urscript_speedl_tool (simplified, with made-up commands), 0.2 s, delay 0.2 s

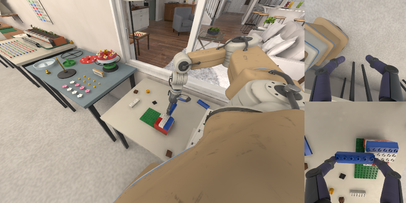R 128 519 407, 0 100 1, -55 1 -84, 88, tips 0 -54 146, 0 51 147. L -426 511 -118, 0 100 -1, -100 0 8, 51, tips 0 34 146, 0 -33 146. Base. Head -42 48. Camera 643, 0 75 67, 100 0 0

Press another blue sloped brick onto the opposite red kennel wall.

right: speedl(in_tool([-0.078, 0.108, 0.010, 0.00, 0.00, 0.00]), a=5)
right: rq_move(107)
right: set_thumb([0.000, 0.000, 0.000])
right: set_index([0.000, 0.000, 0.000])
left: speedl(in_tool([0.001, 0.002, 0.001, 0.00, 0.00, 0.00]), a=5)
left: rq_move(150)
left: set_thumb([0.000, 0.000, 0.000])
left: set_index([0.000, 0.000, 0.000])
set_base([0.000, 0.000, 0.00])
set_head([0.00, 0.00])
